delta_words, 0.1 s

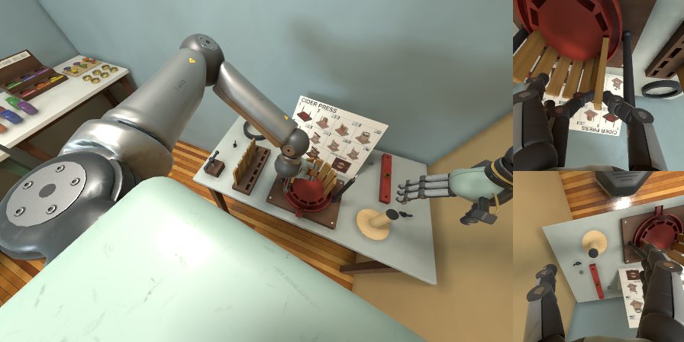R 465 428 163, -1 100 0, -85 0 52, 126, tips 0 -75 145, 23 74 147, 0 74 147, -23 74 147. L 167 591 391, 34 80 50, -88 8 47, 5, tips 0 13 144, 23 -78 145, 0 -10 146, -23 -77 146. Base. Camera 798, 0 85 53, 100 0 0

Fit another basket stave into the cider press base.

R right 0i500500500m500500500r500500500 L right 1 down 1 away 2 tipaway 0 close 5t500477487i500500500m500536476r500500500 B500500500
